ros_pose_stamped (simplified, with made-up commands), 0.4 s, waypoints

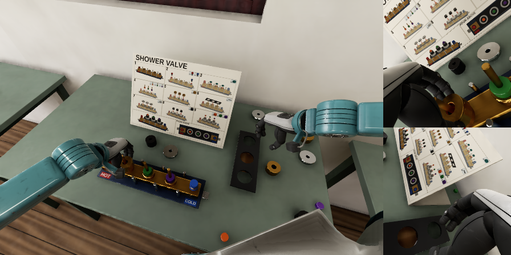R 358 -359 153, 0 0 -100, 100 7 0, 37, tips 15 21 124, 24 73 125, 6 73 125. L 470 89 78, -1 0 -100, -90 43 1, 40, tips 15 -18 124, 24 -73 125, 6 -74 126. Base. Head -19 50. Camera 111 -25 621, 61 -20 -77, -32 -95 0
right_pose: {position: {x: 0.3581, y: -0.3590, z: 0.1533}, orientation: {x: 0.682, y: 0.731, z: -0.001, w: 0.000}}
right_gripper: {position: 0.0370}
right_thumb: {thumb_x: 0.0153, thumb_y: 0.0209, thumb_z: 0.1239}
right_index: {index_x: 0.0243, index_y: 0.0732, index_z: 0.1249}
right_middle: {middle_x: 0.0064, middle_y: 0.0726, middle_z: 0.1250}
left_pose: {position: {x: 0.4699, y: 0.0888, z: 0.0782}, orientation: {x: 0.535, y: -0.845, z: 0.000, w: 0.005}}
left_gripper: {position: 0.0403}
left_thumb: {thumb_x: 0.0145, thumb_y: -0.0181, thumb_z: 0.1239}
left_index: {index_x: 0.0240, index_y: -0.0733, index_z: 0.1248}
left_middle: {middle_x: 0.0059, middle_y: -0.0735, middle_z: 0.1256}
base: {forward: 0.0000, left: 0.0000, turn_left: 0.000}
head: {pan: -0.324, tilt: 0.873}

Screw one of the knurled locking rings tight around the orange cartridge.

right_pose: {position: {x: 0.3587, y: -0.3592, z: 0.1536}, orientation: {x: 0.679, y: 0.734, z: -0.001, w: 0.001}}
right_gripper: {position: 0.0373}
right_thumb: {thumb_x: 0.0146, thumb_y: 0.0205, thumb_z: 0.1241}
right_index: {index_x: 0.0243, index_y: 0.0733, index_z: 0.1248}
right_middle: {middle_x: 0.0064, middle_y: 0.0725, middle_z: 0.1250}
left_pose: {position: {x: 0.4707, y: 0.0888, z: 0.0758}, orientation: {x: 0.535, y: -0.845, z: -0.001, w: 0.005}}
left_gripper: {position: 0.0257}
left_thumb: {thumb_x: 0.0162, thumb_y: -0.0369, thumb_z: 0.1203}
left_index: {index_x: 0.0228, index_y: -0.0648, index_z: 0.1232}
left_middle: {middle_x: 0.0059, middle_y: -0.0639, middle_z: 0.1224}
base: {forward: -0.0001, left: 0.0004, turn_left: 0.000}
